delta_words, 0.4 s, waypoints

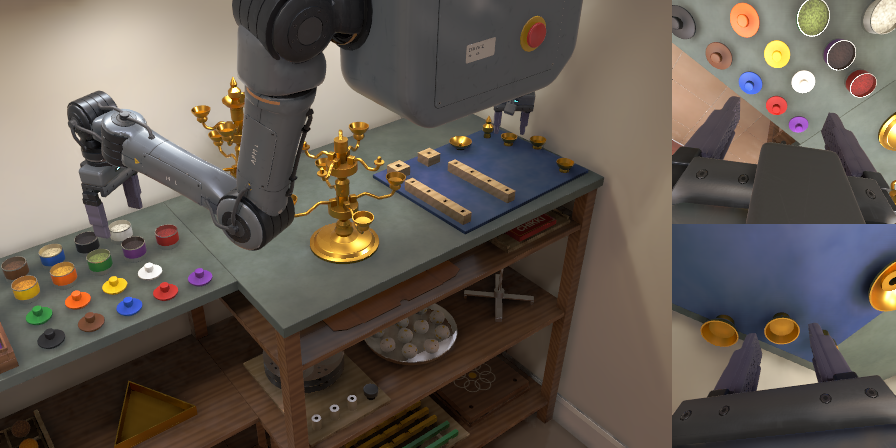R 416 835 1668, 3 97 26, -99 0 14, 53. L -435 728 1134, 0 100 0, 36 0 93, 94. Base. Camera 898, -2 56 83, 100 3 0

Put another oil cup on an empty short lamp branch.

R right 2 down 29 away 7 tipaway 0 L right 0 B500500500
